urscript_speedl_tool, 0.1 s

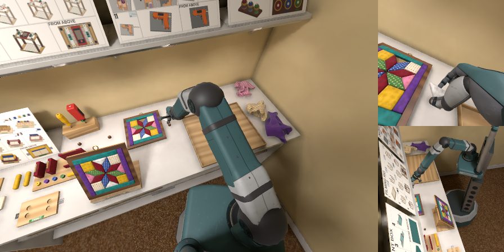R -137 786 582, -26 97 -4, -15 0 99, 16, tips 15 25 124, 15 68 126, 6 44 68. Base. Head 9 56. Camera 864, 0 83 56, 100 0 0

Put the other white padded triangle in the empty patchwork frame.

speedl(in_tool([0.215, 0.093, 0.063, 0.06, 0.00, -0.30]), a=5)
rq_move(251)
set_thumb([0.000, 0.000, 0.000])
set_index([0.000, 0.000, 0.000])
set_middle([0.000, 0.000, 0.000])
set_base([0.000, 0.000, 0.00])
set_head([0.00, 0.00])
